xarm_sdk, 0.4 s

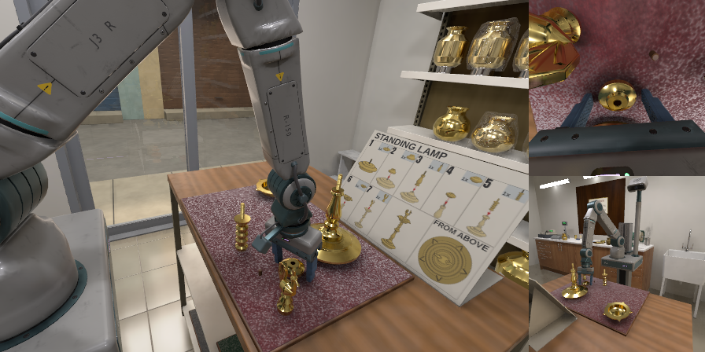R 516 -36 28, 21 7 -98, -34 94 0, 75. Camera 197 -387 447, 49 77 -40, 85 -52 6
arm.set_servo_cartesian([516.0, -35.8, 28.3, -180.0, 12.8, -160.3])
arm.set_gripper_position(579)

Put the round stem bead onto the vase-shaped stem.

arm.set_servo_cartesian([516.1, -35.7, 28.0, -180.0, 12.8, -160.3])
arm.set_gripper_position(255)
